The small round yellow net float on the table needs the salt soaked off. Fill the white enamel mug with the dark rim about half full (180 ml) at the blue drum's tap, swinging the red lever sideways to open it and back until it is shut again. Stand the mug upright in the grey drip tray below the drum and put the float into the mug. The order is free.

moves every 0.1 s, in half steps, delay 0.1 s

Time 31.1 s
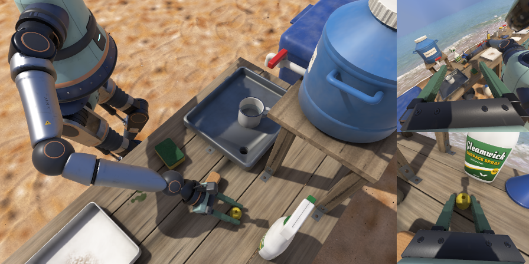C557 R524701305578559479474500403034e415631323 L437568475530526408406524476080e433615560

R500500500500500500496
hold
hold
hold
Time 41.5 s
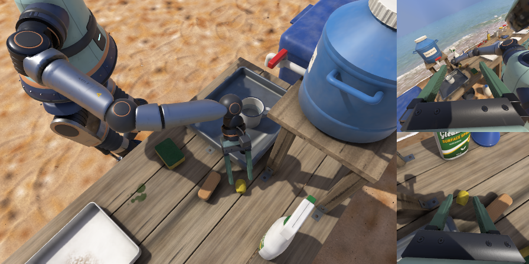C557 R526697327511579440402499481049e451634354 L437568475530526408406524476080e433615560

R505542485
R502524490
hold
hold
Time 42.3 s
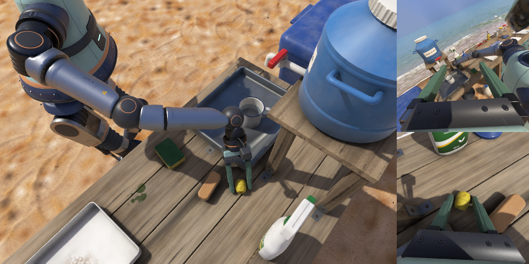C557 R527703325511579439402500481045e452636357 L437568475530526408406524476080e433615560

hold
R502500499500500500496
hold
R500500500500500500496
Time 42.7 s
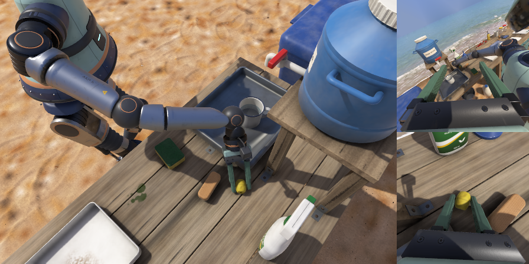C557 R527703325511579439402499481037e452636357 L437568475530526408406524476080e433615560

hold
hold
hold
R500500500500500500496
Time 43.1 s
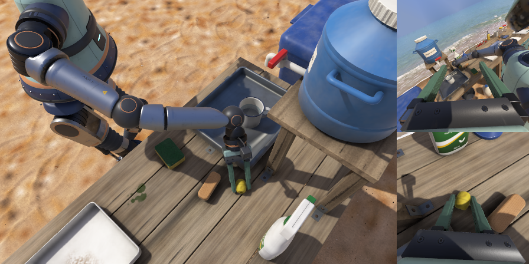C557 R527703325511579439402500481036e452636357 L437568475530526408406524476080e433615560

hold
hold
R500478504499498498500
R501452508499496498500
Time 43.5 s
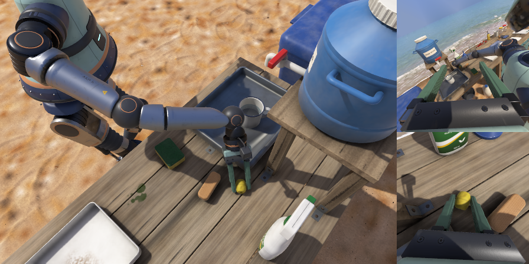C557 R527701325512578439402500481036e451636356 L437568475530526408406524476080e433615560

R502424514500492500500
R503406527500486500500
R507406547499472498500
R510420565497458499500
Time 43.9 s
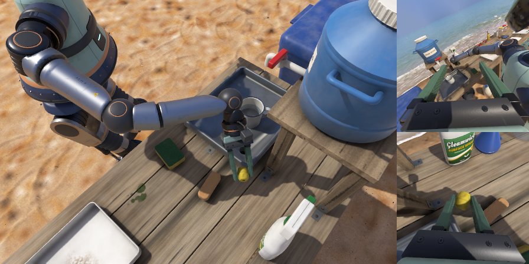C557 R528683332520578441405501468036e448629348 L437568475530526408406524476080e433615560

R514448579497446497500
R514476585496440495500
R514492590496438495500
R515498591498438494500
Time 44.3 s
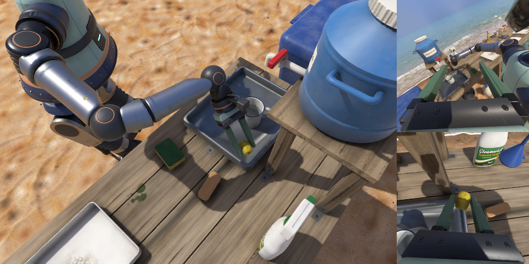C557 R532675350546576454427502431036e444627341 L437568475530526408406524476080e433615560

R515500591498438494500
R514500590496440495500
R513500592497440497500e495496493
R510500591497438497500e495496493
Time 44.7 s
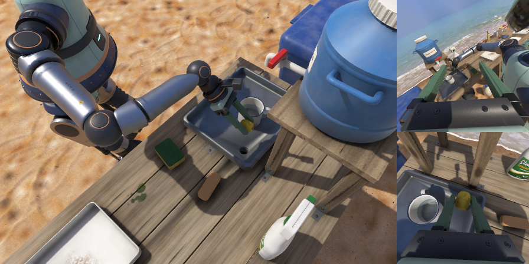C557 R535675370564573478466502406036e442627339 L437568475530526408406524476080e433615560

R508498592498438494500e495496493
R507498588498442494500
R505498569498454496500
R504500550499466498500
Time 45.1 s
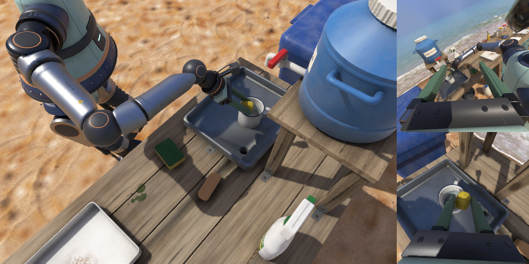C557 R537675387570571503504500400036e442627339 L437568475530526408406524476080e433615560

R502500525499482498500
hold
hold
R500500500
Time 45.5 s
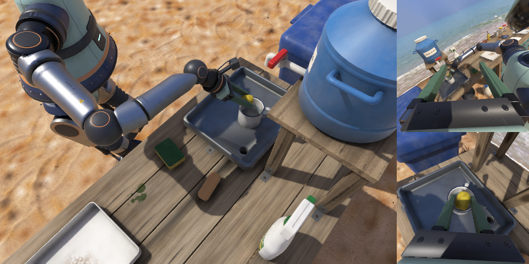C557 R538675391570570511515500401036e442627339 L437568475530526408406524476080e433615560

R501502502
R508516503499500503500
R517530504500500504500
R524536505500500504500
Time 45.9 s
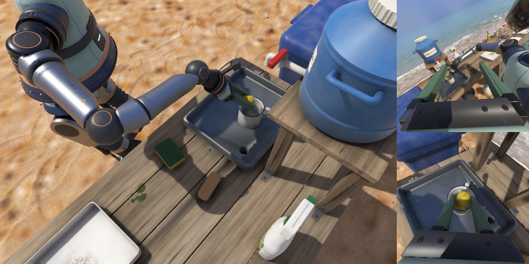C557 R540678392569572511515500401036e444628341 L437568475530526408406524476080e433615560

R525538507498500505500
R518538507498500510500
R512534503497500514500
R507530501498500516500
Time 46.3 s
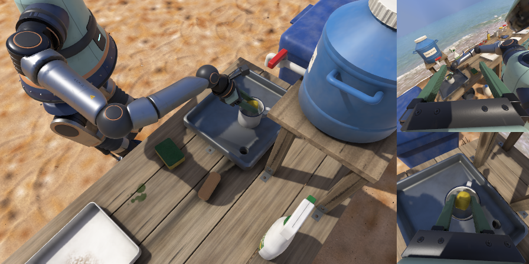C557 R543686393565576510515500401036e447630346 L437568475530526408406524476080e433615560

R504526500497500514500
R503514501
R502504499499500503510
R500500500501500502506
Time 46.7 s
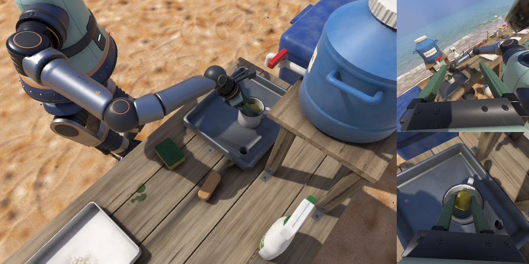C557 R544690393558581509515500401036e450631351 L437568475530526408406524476080e433615560

hold
hold
hold
hold
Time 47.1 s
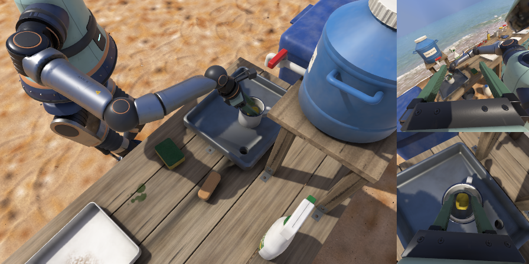C557 R544690393558581509515500401041e450631351 L437568475530526408406524476080e433615560

R496482500501500491500
R491464499502500484500
R485452495504500483500
R478446494505500485500
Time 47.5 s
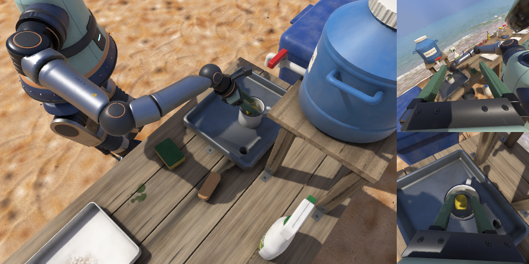C557 R542683393565575510515500401042e447630346 L437568475530526408406524476080e433615560

R466440492503500488500e471476456
R457436490501500491500
R452436490500500494500
R455440491500500496538
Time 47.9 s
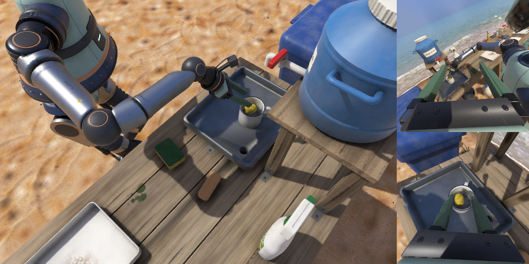C557 R534669392571570511515500401042e440625337 L437568475530526408406524476080e433615560

R465452493500500496500
R474464496501500497500
R486482497
hold
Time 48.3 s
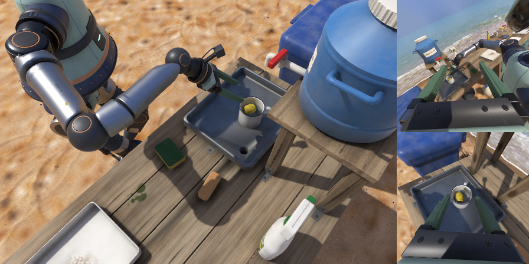C557 R528661391572568511515500401070e436622333 L437568475530526408406524476080e433615560

R500500500500500500500
hold
hold
hold
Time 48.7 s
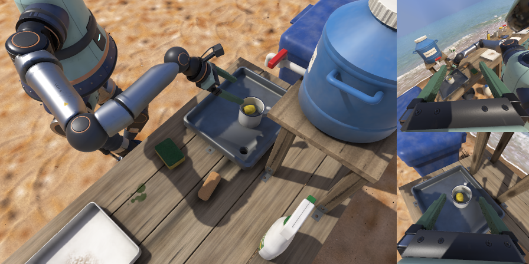C557 R528661391572568511515500401080e436622333 L437568475530526408406524476080e433615560

hold
hold
hold
hold
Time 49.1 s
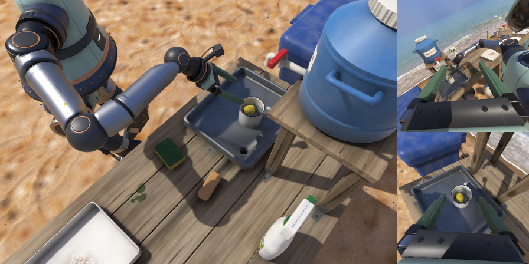C557 R528661391572568511515500401080e436622333 L437568475530526408406524476080e433615560

hold
hold
hold
hold
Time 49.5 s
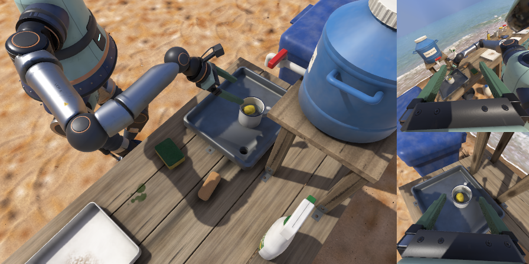C557 R528661391572568511515500401080e436622333 L437568475530526408406524476080e433615560

hold
hold
hold
hold
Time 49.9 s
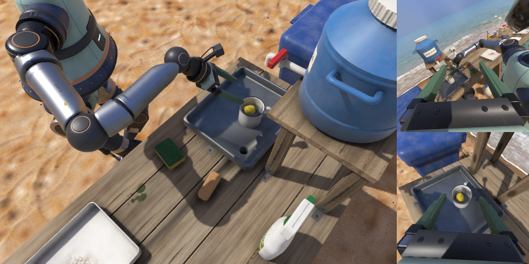C557 R528661391572568511515500401080e436622333 L437568475530526408406524476080e433615560

hold
hold
hold
hold
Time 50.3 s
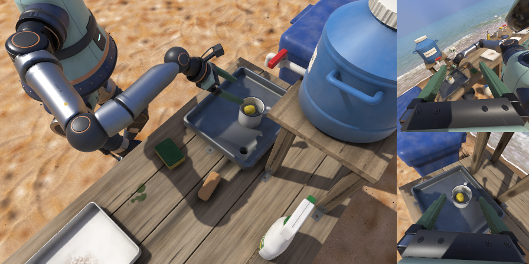C557 R528661391572568511515500401080e436622333 L437568475530526408406524476080e433615560

done
